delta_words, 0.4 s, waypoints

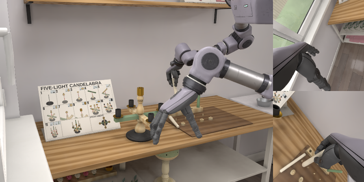R 223 369 1530, 21 98 2, -55 11 83, 7, tips 15 37 123, 21 58 124, 5 59 125, -12 42 56, -28 40 51. L 115 315 691, 14 97 -18, 98 -16 -11, 96, tips 15 12 123, 26 -105 124, 5 -106 125, -16 -106 122, -40 -102 103. Base. Camera 618, 0 26 97, 100 0 0

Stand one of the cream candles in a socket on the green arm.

R left 70 up 64 near 98 tipnear 3 ccw 25 tipleft 9 close 7t505535482i498481491m500482490r500499500l500500501 L right 0 tipaway 0 B500500500
